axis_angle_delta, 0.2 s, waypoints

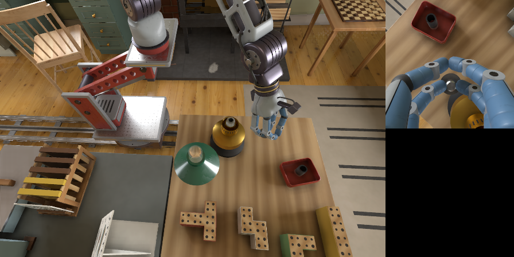R 749 -503 167, 27 -30 -91, -73 -69 0, 0, tips 18 -7 146, 18 6 146, -18 16 146, -18 -13 146. Base. Camera 567 -815 702, -9 51 -86, 100 7 -6

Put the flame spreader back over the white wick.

position: -4.4 1.3 3.5; rotation: 0.19 0.15 -0.97 2.1; thumb: 0.0 0.2 -0.1; index: 0.0 -0.3 -0.1; middle: 0.0 -0.5 -0.2; ring: 0.0 0.5 -0.2
